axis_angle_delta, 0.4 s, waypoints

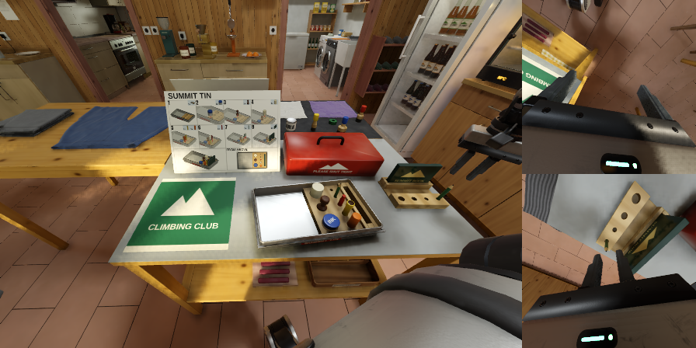R 210 -701 139, 0 0 -100, 92 38 0, 26. L 320 340 188, 0 0 -100, 0 100 0, 110. Base. Head -24 43. Camera 116 -34 470, 67 -30 -68, -41 -91 0

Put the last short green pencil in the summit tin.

right position: -0.3 -1.0 -6.0; rotation: -0.48 0.08 -0.87 0.6
left position: 0.0 0.0 0.0
base: 0.0 0.0 0.0
